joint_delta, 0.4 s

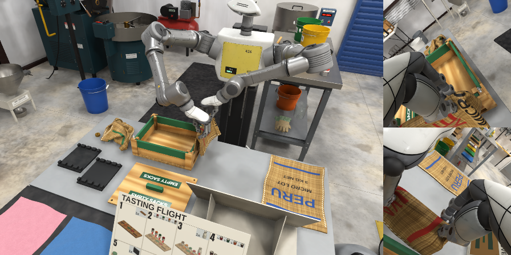R joints 104 48 -124 83 -10 40 93, 647 -60 197, 0 2 -100, -1 100 2, 0, tips 17 42 134, 25 58 136, 5 57 137, -11 51 131. L joints 104 44 -101 120 94 -24 6, 517 -68 198, 0 -2 -100, -2 100 -2, 3, tips 16 -36 135, 26 -55 136, 6 -57 137, -11 -53 132. Torso joints 715. Base. Camera 1535 186 918, -76 -25 -60, -33 94 2

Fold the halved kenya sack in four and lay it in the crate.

R478547497505487521465500t507546472i494472486m500481490 L507426493455460508562497t507451473i491529484m499518490r500502499 B500500500
